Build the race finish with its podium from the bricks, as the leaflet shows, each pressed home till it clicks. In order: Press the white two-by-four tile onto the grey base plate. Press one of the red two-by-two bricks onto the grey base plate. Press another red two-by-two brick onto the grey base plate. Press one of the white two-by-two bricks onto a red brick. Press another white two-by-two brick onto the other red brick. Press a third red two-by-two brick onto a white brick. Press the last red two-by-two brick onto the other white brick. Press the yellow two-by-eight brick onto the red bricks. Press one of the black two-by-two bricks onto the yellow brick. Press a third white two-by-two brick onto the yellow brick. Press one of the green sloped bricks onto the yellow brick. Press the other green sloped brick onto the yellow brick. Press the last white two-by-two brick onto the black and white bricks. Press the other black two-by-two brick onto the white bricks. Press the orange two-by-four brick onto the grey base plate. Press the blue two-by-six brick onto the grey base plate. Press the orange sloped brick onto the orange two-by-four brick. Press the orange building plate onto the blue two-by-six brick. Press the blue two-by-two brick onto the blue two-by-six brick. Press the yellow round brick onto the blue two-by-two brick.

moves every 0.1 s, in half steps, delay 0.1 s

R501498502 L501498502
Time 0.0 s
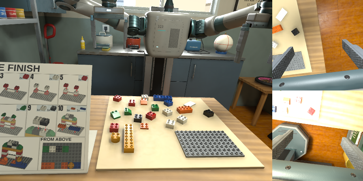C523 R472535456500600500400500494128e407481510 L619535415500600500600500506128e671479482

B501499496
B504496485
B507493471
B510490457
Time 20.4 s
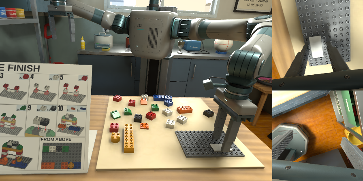C523 R401535498501600500410500544128e370481577 L575592363500600500493500600047e626505429

L430472571500504500500
L417474584500504500500
L406478594500506500500e478476493
L401480600
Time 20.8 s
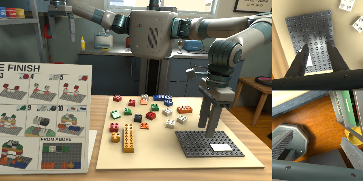C523 R401535499501600500410500544128e370481577 L564587374500600499495501600047e626502429

L398484602503506501500
L396486603
L396488603501506502500
L396490603e439480481
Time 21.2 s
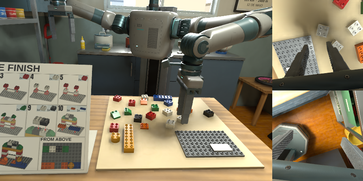C523 R401535499501600500410500544128e370481577 L547585390501600500498500600047e622498428

L397492605501506502500
L397492605
L397494605503506501500
L397498605
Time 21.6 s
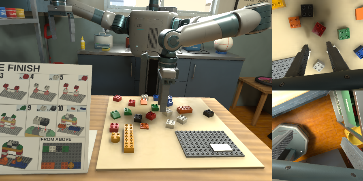C523 R401535499501600500410500544128e370481577 L530584406500600500501500600047e612495425

L401502600500506500500
L406502594e403490485
L415504586501504502500e408492489
L426506576501504502500
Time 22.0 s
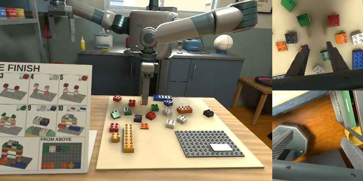C523 R401535499501600500410500544128e370481577 L514584422501600499503501600047e597494421

L438510566
L450514555
L463518539501502502500
L478522524
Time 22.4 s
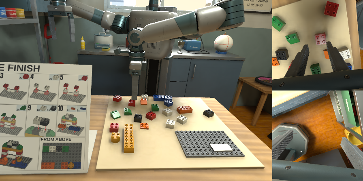C523 R401535499501600500410500544128e370481577 L503586432501600500505500600047e584493420

hold
L499510506
hold
hold
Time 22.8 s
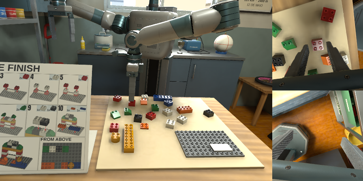C523 R401535499501600500410501544128e370481577 L501589434500600500505500600047e581495420

hold
L503518501
L504536499500498500500
L504542499
L503532501
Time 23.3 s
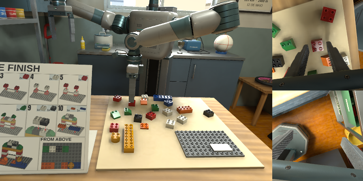C523 R401535499501600500410501544128e370481577 L501591434500600500505500600047e581497420

L501518502
hold
hold
L503500501
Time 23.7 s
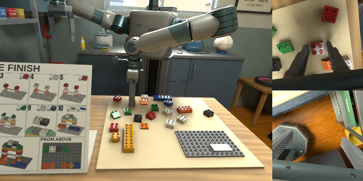C523 R401535499501600500410501544128e370481577 L501595434500600500505500600047e580499419

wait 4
L504498502
hold
hold
hold
L503498501500500500471
hold
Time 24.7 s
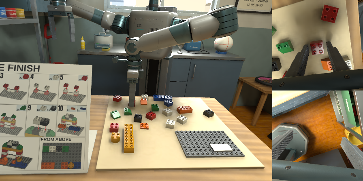C523 R401535499501600500410501544128e370481577 L501596434500600500505500600047e580499419

hold
hold
L503496501
L504480499
L510462493e509476503
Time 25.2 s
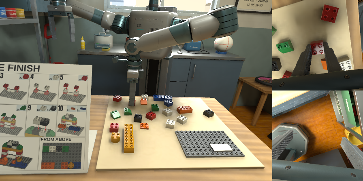C523 R401535499501600500410501544128e370481577 L502595434500600500505500600030e580499419

L525446483e532466505
L545438467500498500500e553464508
L568440447e579470510
L590446430500496500500e598478514
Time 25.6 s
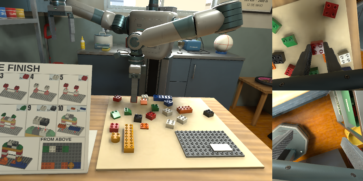C523 R400535499501600500410501544128e370481577 L506587430500600500504500600030e588493421

L606460417500496500500e608488517
L614470412500494500500
L616480408
L618486407499496498500
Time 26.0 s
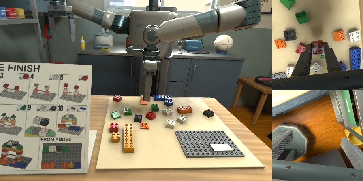C523 R401535499501600500410501544128e370481577 L520581419500600500502500600030e602492423

L620494405499496498500
L621498407499496498500e583514526
L620502405499494498500e575516526
L620504405e568516526
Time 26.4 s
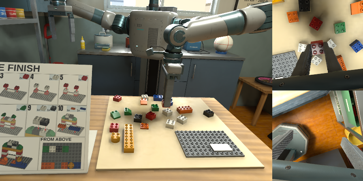C523 R401535499501600500410501544128e370481577 L539580404500600500500500600030e619494427

L620510405499494498500e556520523
L619512408e551522522
L618514407499496498500e537520516
L616516408499496498500e531522513
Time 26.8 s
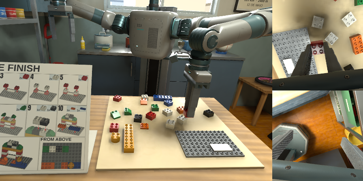C523 R401535499501600500410500544128e370481577 L558581388500600501497499600030e629497431

L612520413499496498500e520520508
L604522418497496499500e512518504
L592522429497496499500
L579524438
